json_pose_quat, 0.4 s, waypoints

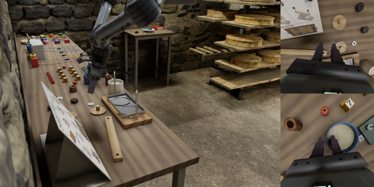R 449 -308 61, 32 -10 -94, -27 -96 1, 28. L 446 201 184, 32 -3 -95, -9 -100 0, 28. Base. Camera 457 1302 653, -20 -89 -41, -98 22 1
{"right": {"position": [0.449, -0.308, 0.061], "rotation": [0.026, 0.976, -0.134, 0.169], "gripper": 0.028}, "left": {"position": [0.446, 0.201, 0.184], "rotation": [0.008, 0.986, -0.046, 0.162], "gripper": 0.028}, "base": [0.000, 0.000, 0.000]}

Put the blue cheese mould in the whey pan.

{"right": {"position": [0.449, -0.308, 0.058], "rotation": [0.025, 0.976, -0.134, 0.169], "gripper": 0.000}, "left": {"position": [0.445, 0.200, 0.184], "rotation": [0.009, 0.986, -0.046, 0.162]}}
